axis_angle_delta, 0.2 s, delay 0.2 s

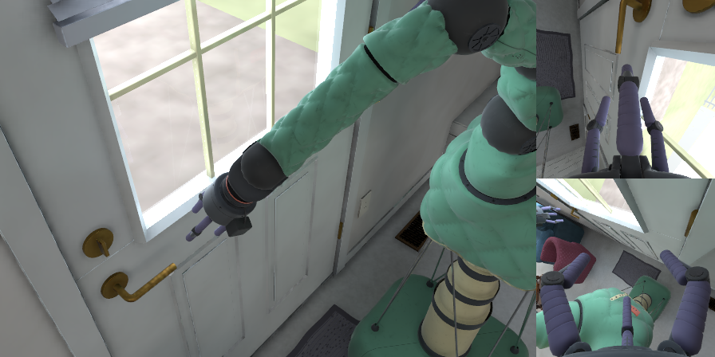R 359 -51 1210, 39 63 -67, 82 -57 -5, 102. L 395 638 1042, 52 18 -84, 63 59 51, 58. Camera -117 1009 1769, 48 -53 -70, -74 -67 0

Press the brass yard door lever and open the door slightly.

right position: 0.0 0.0 0.0
left position: 3.2 6.7 -7.2; rotation: 0.53 0.31 -0.79 31.7
